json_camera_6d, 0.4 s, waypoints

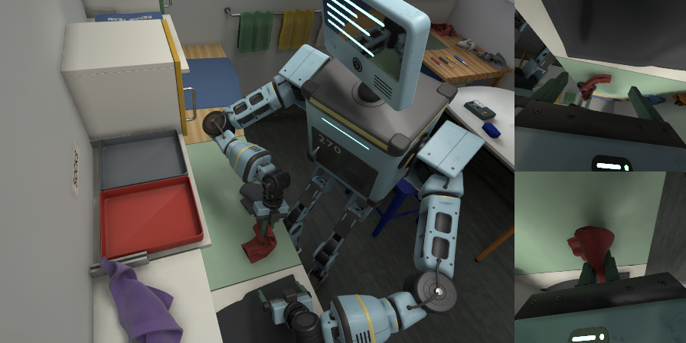R 30 212 1080, -15 86 48, 93 -5 36, 15. L 67 362 937, -26 -12 96, -96 14 -25, 110. Base. Camera 1012, 10 -65 -75
{"right": {"position": [0.030, 0.212, 1.080], "rotation": [-0.336, -0.505, 0.795, 0.930, -0.046, 0.364], "gripper": 0.015}, "left": {"position": [0.067, 0.362, 0.937], "rotation": [0.102, 0.983, 0.150, -0.960, 0.138, -0.246], "gripper": 0.110}, "base": [0.000, 0.000, 0.000]}

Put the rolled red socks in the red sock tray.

{"right": {"position": [0.038, 0.174, 1.042], "rotation": [0.015, -0.457, 0.890, 0.997, -0.064, -0.050], "gripper": 0.008}, "left": {"position": [0.067, 0.362, 0.938], "rotation": [0.103, 0.983, 0.151, -0.960, 0.138, -0.245], "gripper": 0.110}, "base": [0.000, 0.000, 0.000]}
